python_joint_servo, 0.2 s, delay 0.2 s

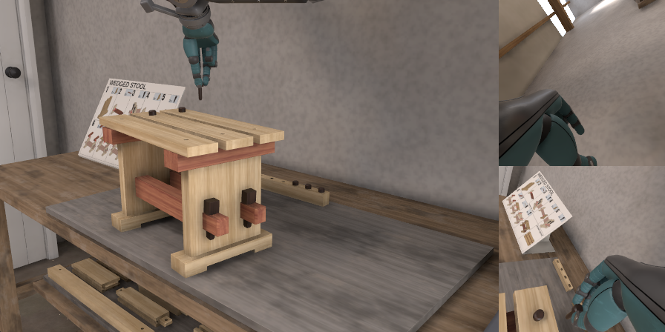R joints -25 27 -62 126 -48 -84 76, 180 -66 323, 1 -5 -100, 98 -18 2, 7, tips 15 36 124, 23 59 125, 6 57 124, -11 43 55. L joints 120 14 -95 110 -33 -27 84, 391 -264 987, 69 -72 0, 64 61 -47, 22, tips 16 -21 124, 15 -72 125, 7 -43 74, -10 -40 66. Torso joints 727. Base. Camera -875 -135 422, 96 -4 -27, -4 -100 0
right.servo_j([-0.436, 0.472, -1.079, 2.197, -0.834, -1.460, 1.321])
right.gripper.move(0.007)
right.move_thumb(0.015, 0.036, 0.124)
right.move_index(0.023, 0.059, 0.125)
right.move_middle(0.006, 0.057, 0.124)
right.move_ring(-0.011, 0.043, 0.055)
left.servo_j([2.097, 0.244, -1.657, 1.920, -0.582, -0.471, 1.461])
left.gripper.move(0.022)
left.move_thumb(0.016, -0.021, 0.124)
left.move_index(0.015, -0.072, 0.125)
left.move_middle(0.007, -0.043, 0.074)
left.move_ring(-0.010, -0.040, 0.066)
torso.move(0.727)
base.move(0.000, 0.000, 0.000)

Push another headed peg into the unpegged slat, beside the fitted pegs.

right.servo_j([-0.419, 0.367, -1.274, 2.111, -0.933, -1.401, 1.183])
right.gripper.move(0.000)
right.move_thumb(0.017, 0.048, 0.120)
right.move_index(0.022, 0.049, 0.122)
right.move_middle(0.006, 0.054, 0.123)
right.move_ring(-0.010, 0.043, 0.056)
